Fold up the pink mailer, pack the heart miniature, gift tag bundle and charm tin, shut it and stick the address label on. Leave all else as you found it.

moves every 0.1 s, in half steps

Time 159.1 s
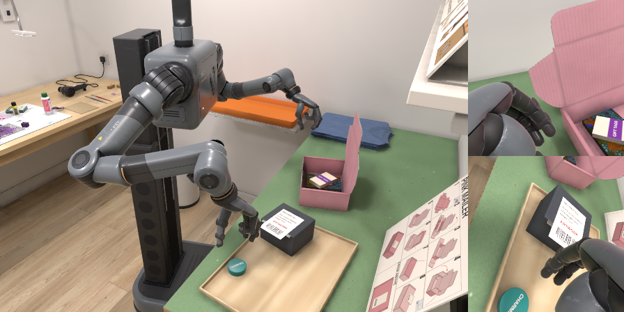C529 R497658423489596473582524552073t517503624i528591625m506593625r487540567e403621449 L570644569499590457403509522026t517475624i525432625m506432625r487460567e481634650

Rt500504500i500499500m500496500
Rt500503500i500498500
Rt500504500m500499500
Rt500509500i500496500m500495500r500500498
Rt499500500i500499500m500498500r500499500
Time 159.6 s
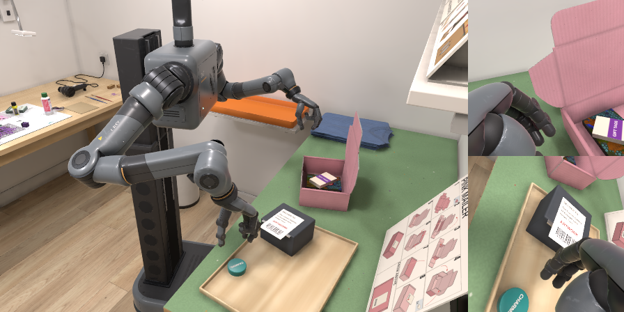C529 R497658423489596473582524552062t517509623i527588625m506588625r487540566e403621449 L570644569499590457403509522026t517475624i525432625m506432625r487460567e481634650

R500504500504500498500m500499500r500500501
R501528496521502491500r500500501
R503556490539504484500t500498500
R504576491538502485500
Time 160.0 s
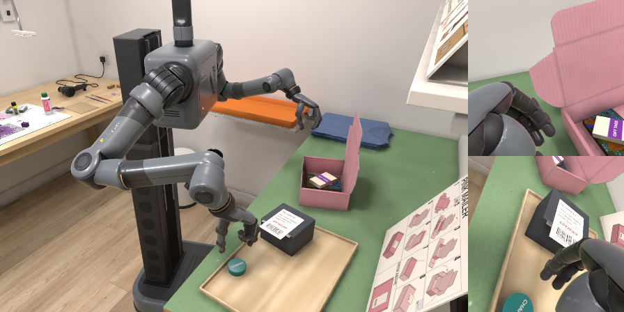C529 R498664422495599488584511554064t516507624i527587625m506587625r487540567e404624452 L570644569499590457403509522026t517475624i525432625m506432625r487460567e481634650

R502584494524502490500
R501576498512502494500
R500560503504500498500
R500532503
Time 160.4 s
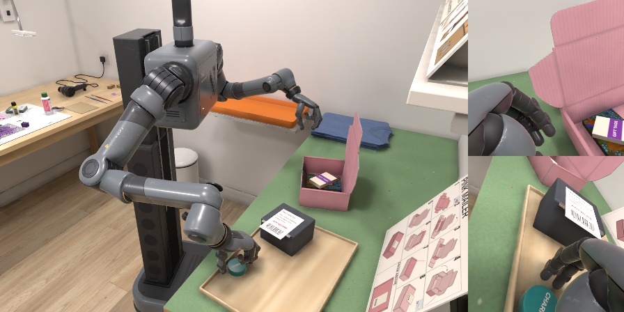C529 R498680422500600500584500554064t517507624i527587625m506587625r487540567e406629455 L570644569499590457403509522026t517475624i525432625m506432625r487460567e481634650

R500510500
hold
hold
Rt500505500i500495500m500495500
hold
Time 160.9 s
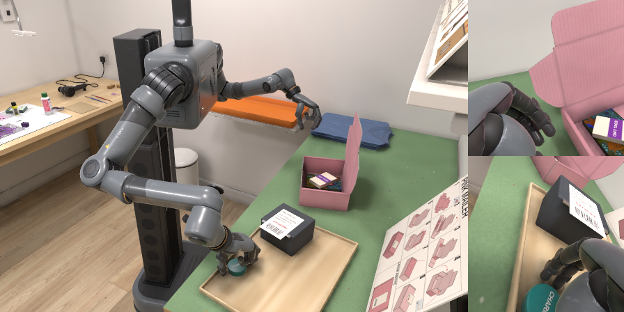C529 R498681422500600499584500554062t517507624i527585625m506586625r487540567e407629455 L570644569499590457403509522026t517475624i525432625m506432625r487460567e481634650

hold
Rt500505500i500495500m500495500
Rt500505500i500495500m500495500
Rt500505500i500495500m500495500
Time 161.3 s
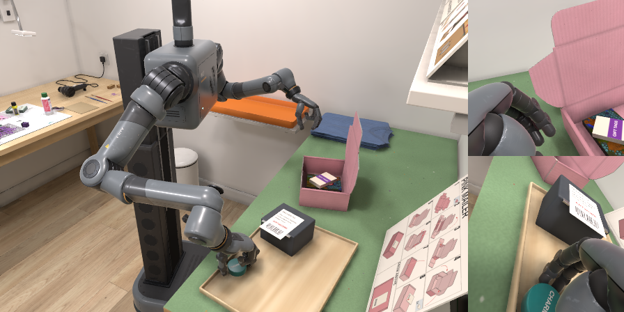C529 R498681422500600499584500554054t517509623i526579625m506580624r487540567e407629455 L570644569499590457403509522026t517475624i525432625m506432625r487460567e481634650

Rt500505500i500495500m500495500
Rt500505500i500495500m500495500
Rt500506500i500495500m500495500
Ri500495500m500495500
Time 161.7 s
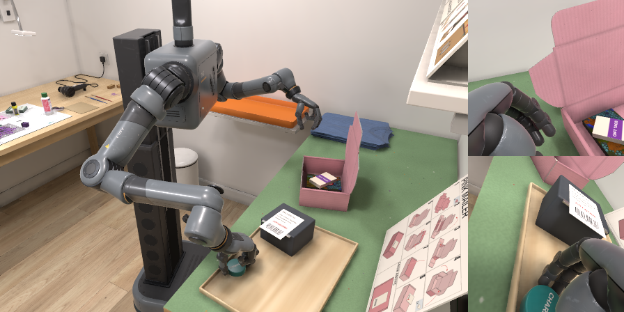C529 R498681422500600500584500554047t516511624i526575625m506575625r487540567e407629455 L570644569499590457403509522026t517475624i525432625m506432625r487460567e481634650

Rt500501500i499495500m500501500
Ri499494500m500501500
Rt500502500i500499500m500499500
Rt501509500i500496499m500495499r500500499
Rt501517498i499493498m500492498r500500497
Rt502521497i499490498m500490497
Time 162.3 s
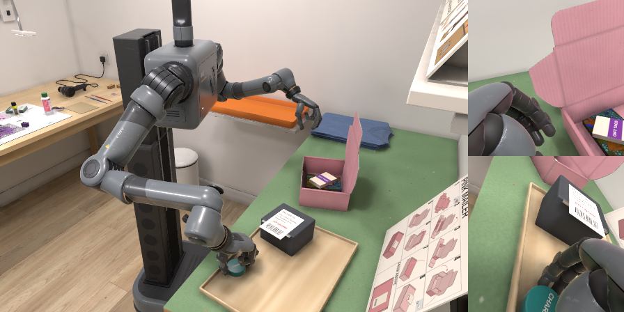C529 R498681422500600500584500554045t517512624i526573625m506574624r487540565e407629455 L570644569499590457403509522026t517475624i525432625m506432625r487460567e481634650

R498500499r500500497
R500490500t501521497i499490498m500490498r500500497
R500466500t501520497r500500497
R500436500r500500497
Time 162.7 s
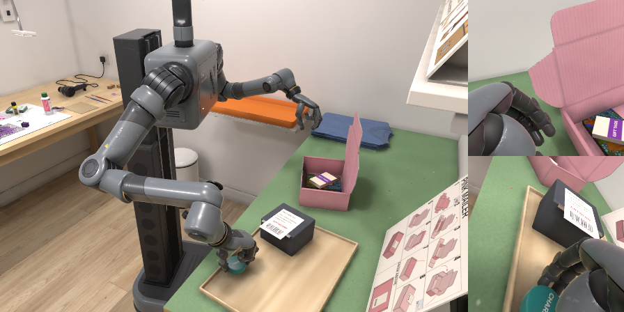C529 R498676422500600500584500554044t516513623i526573625m506574625r487540561e406629455 L570644569499590457403509522026t517475624i525432625m506432625r487460567e481634650

R504414505
R511402513500502500500m500490497r500500497
R533418536502506501500
R563456570502512501500e523512489
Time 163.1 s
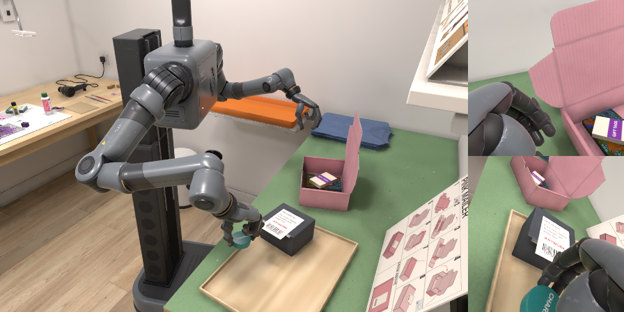C529 R503658427499600500586501551044t516513623i526573625m506574625r487540558e406625451 L570644569499590457403509522026t517475624i525432625m506432625r487460567e481634650

R584488593500516500500r500501499e535524493
R590498600500518500500e543526492
R592498601500518500500e554526487
R590500600501518498500r500501499e565528488
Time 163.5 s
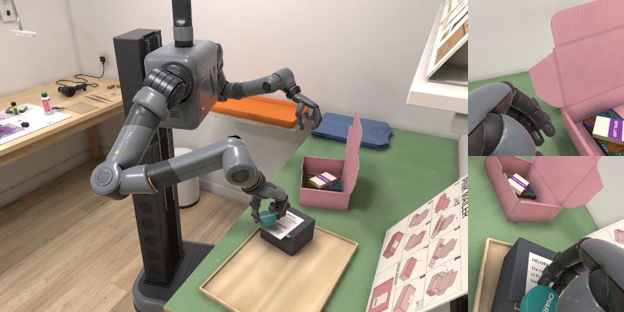C529 R523658449499600500592501539044t516513623i526573625m506574625r487541557e416631448 L570644569499590457403509522026t517475624i525432625m506432625r487460567e482634650

R590500600500518497500e577532492
R590500600498518499500e590536499
R590500600500518500500e600538508
R592500601501518498500e608538519
